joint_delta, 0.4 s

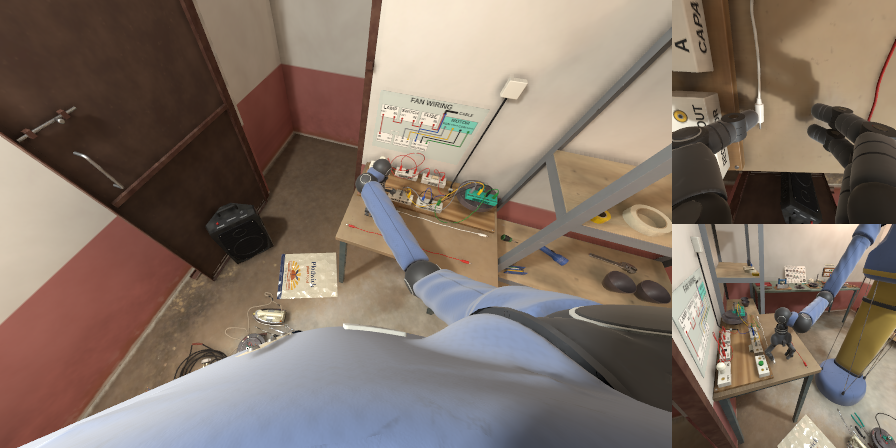R joints 24 9 -21 76 68 -107 155, 796 -254 811, -1 0 -100, -90 43 1, 66, tips 0 -45 172, 15 44 174, -15 43 173. Torso joints 933. Base. Camera 126 -10 1734, 53 -4 -85, -8 -100 0

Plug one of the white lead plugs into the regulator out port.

R498494506495501510494501t500500500i500500500m500500499 B500500500
